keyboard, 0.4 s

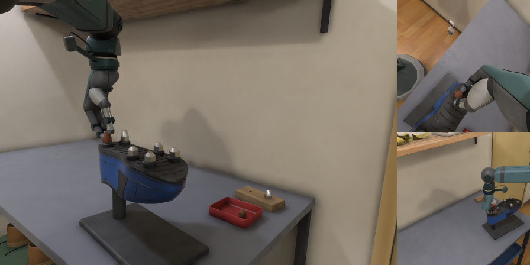R -197 113 600, 42 80 -43, -56 60 57, 9, tips 15 29 124, 15 64 125, 7 43 74. Base. Camera 328, 1 17 98, 100 -4 0

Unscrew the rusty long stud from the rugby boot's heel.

> a1 f1 s2 q16 x9 thumb 0 6 -2 index 1 -6 -2 middle 0 1 -1
